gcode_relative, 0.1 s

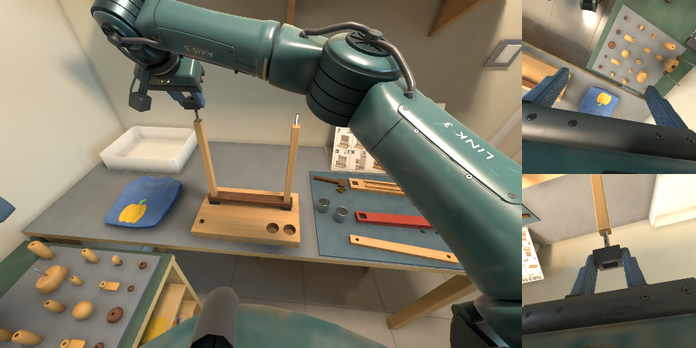R 596 67 398, 59 -17 -79, 28 96 0, 35. L 290 300 409, 0 0 -100, 0 100 0, 110. Base. Camera 112 -14 575, 74 -13 -66, -17 -99 0

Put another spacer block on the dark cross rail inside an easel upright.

T1 G91 G1 X0.1 Y-0.1 Z-2.4 A0.0 B0.0 C0.0 S0.0
